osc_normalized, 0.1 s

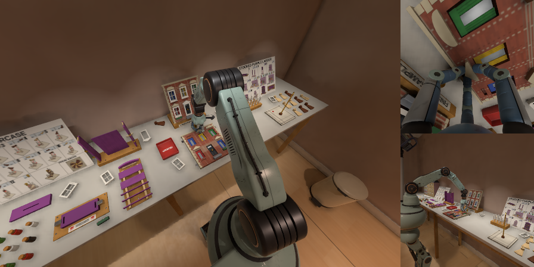R 573 -116 35, -1 0 -100, -53 85 1, 15, tips 0 -12 146, 17 10 146, -13 8 146. Base. Camera 35 173 745, 55 -31 -78, -49 -87 0

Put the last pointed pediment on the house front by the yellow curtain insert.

[-0.001, 0.001, -0.004, 0.000, 0.000, 0.000, 0.99, 0.000, 0.000, 0.000, 0.000, 0.000, 0.000, 0.000, 0.000, 0.000, 0.000, 0.000, 0.000]
